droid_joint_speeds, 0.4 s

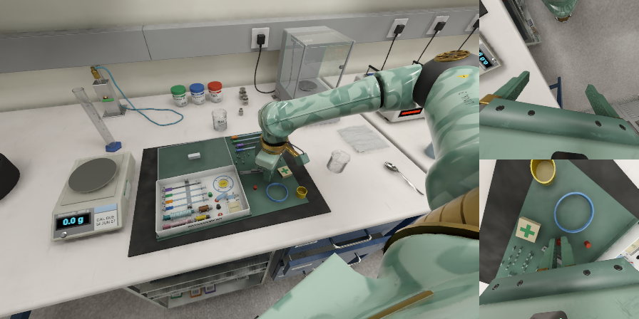R joints 103 64 -117 115 105 -81 47, 421 -322 29, 0 0 -100, -46 89 0, 9. L joints 147 86 -120 128 -122 128 -148, 342 382 237, 0 -1 -100, -57 82 0, 110. Torso joints 298. Base. Camera 149 -43 508, 57 -37 -73, -54 -84 0

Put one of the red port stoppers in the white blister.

[0.09, 0.02, 0.02, 0.08, 0.07, -0.11, 0.10, 0.93, 0.00, 0.00, 0.00, 0.00, 0.00, 0.00, 0.00, 0.00, 0.000, 0.000, 0.000, 0.000]
